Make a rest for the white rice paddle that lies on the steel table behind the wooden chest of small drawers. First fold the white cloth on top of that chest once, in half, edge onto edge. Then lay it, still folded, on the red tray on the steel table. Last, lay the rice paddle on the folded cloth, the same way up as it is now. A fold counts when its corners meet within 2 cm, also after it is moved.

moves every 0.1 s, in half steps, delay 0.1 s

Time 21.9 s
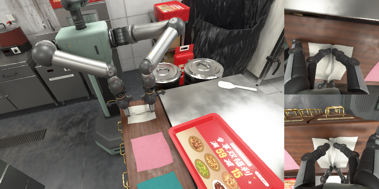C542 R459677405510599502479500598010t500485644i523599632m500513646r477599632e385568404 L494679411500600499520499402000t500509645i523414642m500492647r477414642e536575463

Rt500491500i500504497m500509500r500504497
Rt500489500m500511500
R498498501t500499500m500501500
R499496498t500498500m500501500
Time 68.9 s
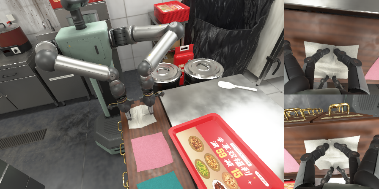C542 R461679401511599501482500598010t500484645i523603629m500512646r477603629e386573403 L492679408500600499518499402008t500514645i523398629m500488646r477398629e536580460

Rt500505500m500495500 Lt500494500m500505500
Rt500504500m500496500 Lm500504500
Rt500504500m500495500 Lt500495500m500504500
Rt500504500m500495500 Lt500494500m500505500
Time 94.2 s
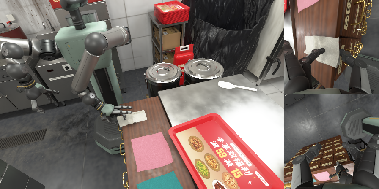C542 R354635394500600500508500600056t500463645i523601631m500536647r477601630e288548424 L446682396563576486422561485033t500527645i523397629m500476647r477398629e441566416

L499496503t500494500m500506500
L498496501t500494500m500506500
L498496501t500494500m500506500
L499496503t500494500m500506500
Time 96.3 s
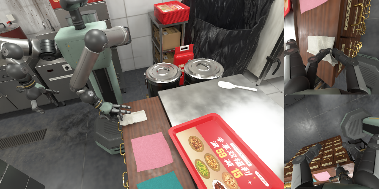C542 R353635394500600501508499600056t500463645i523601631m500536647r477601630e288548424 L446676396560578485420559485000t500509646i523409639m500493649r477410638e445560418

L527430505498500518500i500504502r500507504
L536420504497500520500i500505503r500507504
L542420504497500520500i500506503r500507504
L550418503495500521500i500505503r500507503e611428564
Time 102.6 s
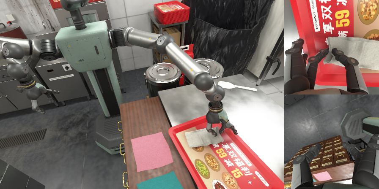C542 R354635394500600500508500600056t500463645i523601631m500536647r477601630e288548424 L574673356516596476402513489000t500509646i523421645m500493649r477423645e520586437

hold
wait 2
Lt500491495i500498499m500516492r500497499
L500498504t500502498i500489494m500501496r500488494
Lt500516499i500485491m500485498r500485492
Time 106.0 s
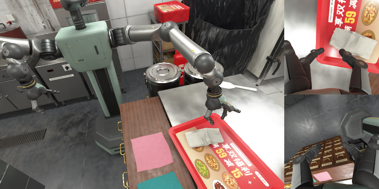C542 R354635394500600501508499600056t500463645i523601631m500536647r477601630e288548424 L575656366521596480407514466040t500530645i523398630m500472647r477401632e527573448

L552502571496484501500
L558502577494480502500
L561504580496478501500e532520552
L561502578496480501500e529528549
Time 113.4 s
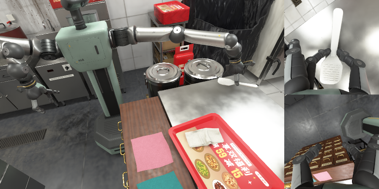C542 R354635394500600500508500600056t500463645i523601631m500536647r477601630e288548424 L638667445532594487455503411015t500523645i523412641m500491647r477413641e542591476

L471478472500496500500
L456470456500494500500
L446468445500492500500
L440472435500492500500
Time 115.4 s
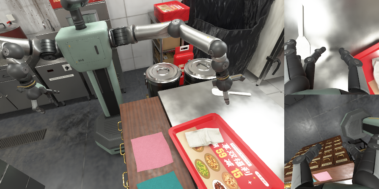C542 R354635394500600500508500600056t500463645i523601631m500536647r477601630e288548424 L602659404535593493469504405075t500547652i523415642m500455654r477413641e540580472

Lt500521494m500481494r500509504
Lt500511496m500492497
Lt500507497
L498498505t500501498i500504500m500502499r500504500
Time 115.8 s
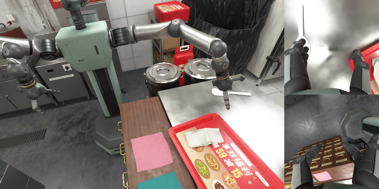C542 R354635394500600500508500600056t500463645i523601631m500536647r477601630e288548424 L602659404535593493469504405126t500572646i523425646m500427647r477425646e540580472

L500498511501500502500t500497499i500508501m500506500r500507500
L501496519502498506500t500493499i500510500m500509500r500509500
L502496523501498508500t500491500i500510500m500510500r500510500
L500498523501498508500t500490500i500510500m500510500r500510500
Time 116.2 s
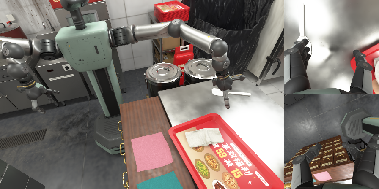C542 R354635394500600500508500600056t500463645i523601631m500536647r477601630e288548424 L603659407532594494469504405116t500568645i523435647m500435647r477434647e541580473

L501498527501498508500t500492500i500510500m500510500r500510500
L502496529503498509500t500493500i500511500m500511500r500511500
L502496529503498509500t500494500i500511500m500511500r500511500
L502498529502498510500t500493499i500511500m500511500r500511500
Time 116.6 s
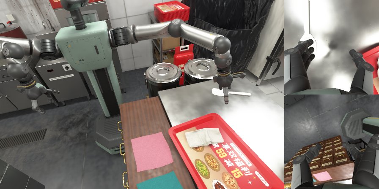C542 R354635394500600500508500600056t500463645i523601631m500536647r477601630e288548424 L604659412526597496470504405093t500559646i523448647m500448647r477447647e541580473

L503500531502498510500t500493499i500512500m500511500r500511500
L503500531502498512500t500492499i500512500m500511500r500511500
L502502529504498511500t500491500i500512500m500512500r500512500
L501504527503498509500t500490500i500512500m500512500r500512500
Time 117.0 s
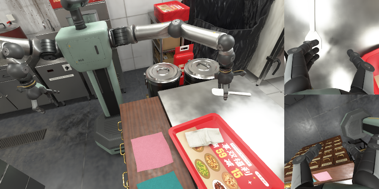C542 R354635394500600500508500600056t500463645i523601631m500536647r477601630e288548424 L605660419517598498471503404073t500551645i523462647m500461647r477460647e540581471

L501504527502498510500t500490500i500512500m500512500r500512500
L502504529502498510500t500490500i500505500m500505500r500505500
L501506527503500508500t500490500i500505500m500505500r500505500
L499508526502500506500t500489500r500504500
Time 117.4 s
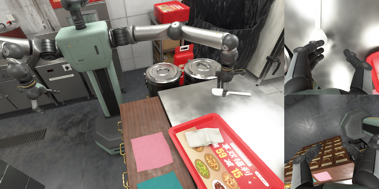C542 R354635394500600500508500600056t500463645i523601631m500536647r477601630e288548424 L606661424510599500472502404051t500540645i523473647m500472647r477471647e539583466

L500510528500498506500t500488500
L501510527500498506500t500497499i500503499m500503499r500503499
L501512525501500504500t500499500i500501500m500501500r500501500
L499512522501500504500t500498500i500499500e495510493
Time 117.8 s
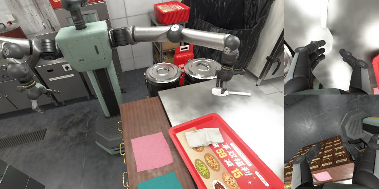C542 R354635394500600500508500600056t500463645i523601631m500536647r477601630e288548424 L607664429505600500473502404038t500531645i523476646m500475647r477475647e538586464

L499510522501498504500t500498500i500501500m500501500r500501500e496512489
L500506517501498504500t500492498i500503499m500504499r500504499e494510485
L497506514t500498500i500499500m500499500r500499500e497512491
L498506511501500502500t500498500e497512491
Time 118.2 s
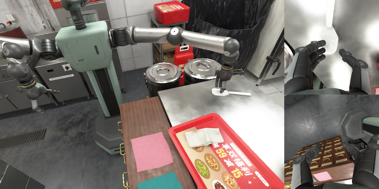C542 R354635394500600500508500600056t500463645i523601631m500536647r477601630e288548424 L607667433502600502474502404033t500527644i523477646m500477646r477477646e538588463

L498504511501500502500m500498501
L496502508501500502500m500499500r500499500
hold
hold
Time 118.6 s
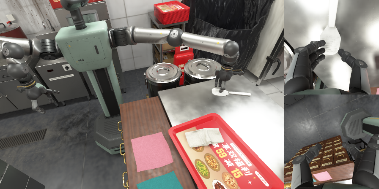C542 R354635394500600500508500600056t500463645i523601631m500536647r477601630e288548424 L607668435501600502474502404035t500527645i523475646m500475647r477475647e537589462

hold
L498506507t500498500i500502500m500502500r500502500
L497514510i500501500m500501500
L497520510t500493498i500503499m500504499r500504499
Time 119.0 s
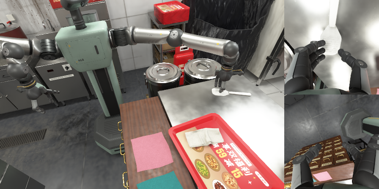C542 R354635394500600500508500600056t500463645i523601631m500536647r477601630e288548424 L607670436501600503474503404033t500526645i523476646m500475647r477476647e538590463

L496520508t500501500i500499500m500501500r500501500
L498518505t500496499i500503499m500503499r500503499
L497516503t500502501i500500501m500500501r500499500
Lt500498500m500501500r500501500
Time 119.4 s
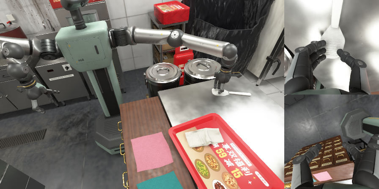C542 R354635394500600500508500600056t500463645i523601631m500536647r477601630e288548424 L608675437501600502474503404028t500523644i523477646m500478646r477478646e538592464

Lt500502502m500499501r500499501
hold
Lt500503501
L495502504t500504501
L482504502
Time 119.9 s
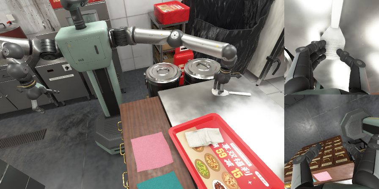C542 R354635394500600500508500600056t500463645i523601631m500536647r477601630e288548424 L608675437501600502474502404028t500523644i523476647m500477647r477477647e539591465

L465504498
L454504496501498502500t500505502
L449504495
L449504493
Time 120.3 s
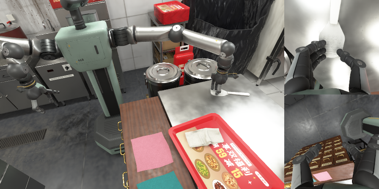C542 R354635394500600500508500600056t500463645i523601631m500536647r477601630e288548424 L601675436500600502475502403029t500523644i523477647m500477647r477477647e543587479

L449504493t500505502
L449504495502498499500
L449504495t500501500
L449504495t500498499m500499500
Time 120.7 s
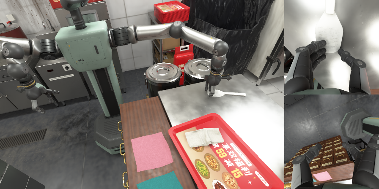C542 R354635394500600500508500600056t500463645i523601631m500536647r477601630e288548424 L590675434502600502476502403032t500527646i523477647m500478647r477477647e545588488

L449502495
L454502496499498503500t500498499
L461502497
L477502500
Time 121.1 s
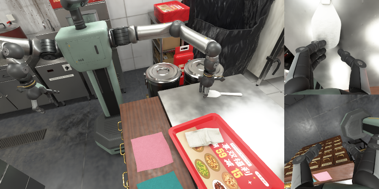C542 R354635394500600500508500600056t500463645i523601631m500536647r477601630e288548424 L581675432501600502477502403031t500525645i523477646m500477646r477477647e545589493

L490502502
hold
hold
L505486502t500499500i500500501m500501500r500501500e497490492
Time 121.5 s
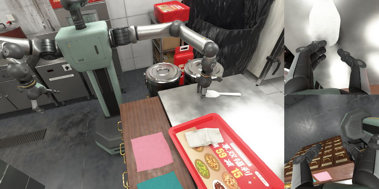C542 R354635394500600500508500600056t500463645i523601631m500536647r477601630e288548424 L579675432501600502477502403031t500525645i523478646m500477646r477477647e545589494

L516474503t500497499i500501500r500502499e497478486
L531476503498498501500t500493498i500503499m500503499r500504499e497476480
L544488505500494500500t500499500i500501500m500501500r500500499
L551500505i500499500r500499500
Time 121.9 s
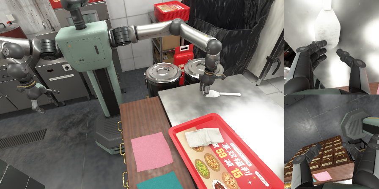C542 R354635394500600500508500600056t500463645i523601631m500536647r477601630e288548424 L586671433500600502479502402025t500521644i523479646m500479646r477480646e544585489

L548508504500496500500
L531516503
L511520502499500498500
L489512500
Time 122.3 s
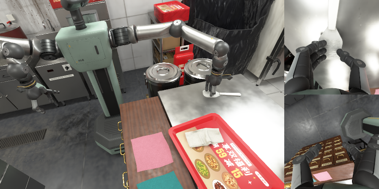C542 R354635394500600500508500600056t500463645i523601631m500536647r477601630e288548424 L593675433500600502480502402026t500522644i523478646m500478646r477478646e544585483

L476506498t500502501
L466506495
L462506495t500503501
L460506496t500504501
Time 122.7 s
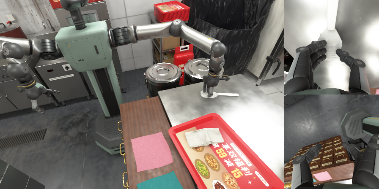C542 R354635394500600500508500600056t500463645i523601631m500536647r477601630e288548424 L588675431501600501480501402025t500521644i523478646m500478646r477478646e544586487

L460506496t500505502
L460506496
L462506495t500505502
L462506495t500506502m500499500
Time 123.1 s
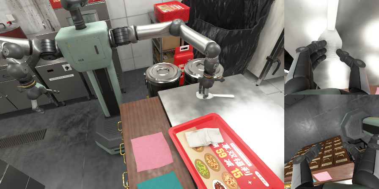C542 R354635394500600500508500600056t500463645i523601631m500536647r477601630e288548424 L580675430501600501480501402025t500521644i523478646m500478646r477478646e545586491

L467506497t500506503m500499501
L478506499t500507503
hold
hold
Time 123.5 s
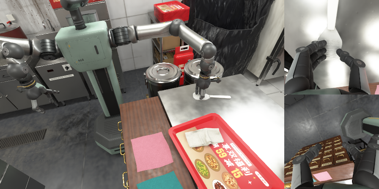C542 R354635394500600500508500600056t500463645i523601631m500536647r477601630e288548424 L576674429501600501480501402028t500523645i523478646m500478647r477478646e545587492

Lt500506502
Lt500506502
Lm500501499
Lt500504501
L499500503t500504500i500498500m500497500r500497500
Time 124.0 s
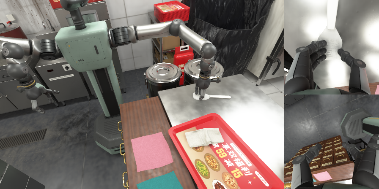C542 R354635394500600500508500600056t500463645i523601631m500536647r477601630e288548424 L576675429500600501480501402030t500526646i523478646m500478646r477478646e545587492

L500486504t500508500i500493501m500493501r500494501
L507470502t500510499i500492500m500491500r500492500
L525464497t500505499i500494500m500494500r500494500
L539468496500502500500t500500499e494474462
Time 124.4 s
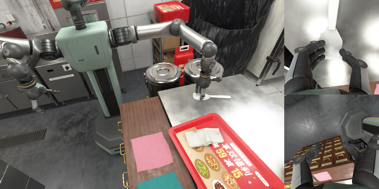C542 R354635394500600500508500600056t500463645i523601631m500536647r477601630e288548424 L577672429500600502480502402042t500532646i523473647m500473647r477473647e545586492

L549478495500504500500
L555486493499504498500
L556496494
L553500493499502498500t500499500
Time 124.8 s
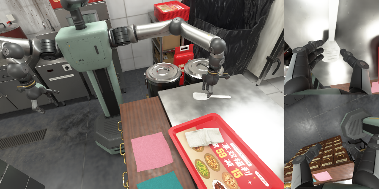C542 R354635394500600500508500600056t500463645i523601631m500536647r477601630e288548424 L589667427500600502478502402045t500533645i523470646m500470647r477470646e543582480

L540506494
L526508497
L513502500
L503498501
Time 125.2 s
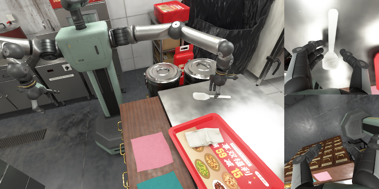C542 R354635394500600500508500600056t500463645i523601631m500536647r477601630e288548424 L597669426500600502477502403044t500532645i523470646m500470647r477470646e540583470

L496498501500500500500
L496498501
hold
hold
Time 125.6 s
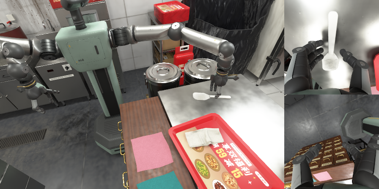C542 R354635394500600500508500600056t500463645i523601631m500536647r477601630e288548424 L597669426500600502477502403044t500532645i523470646m500470647r477470646e540583469

L501510504
L505524502
L505530502
L501526502
